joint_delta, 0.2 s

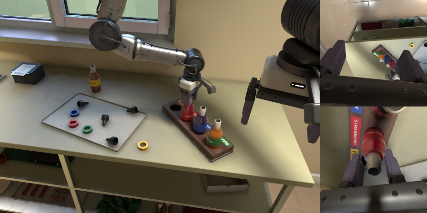R joints 24 17 -119 105 14 -78 -140, 47 -34 144, 0 0 -100, 97 -24 0, 39. L joints 54 46 -62 109 67 -98 55, 483 234 457, 0 0 -100, 0 -100 0, 94. Torso joints 691. Base. Camera 849 169 718, -74 -31 -60, -40 92 2

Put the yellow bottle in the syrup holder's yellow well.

R503502501508502494500500 B500500500
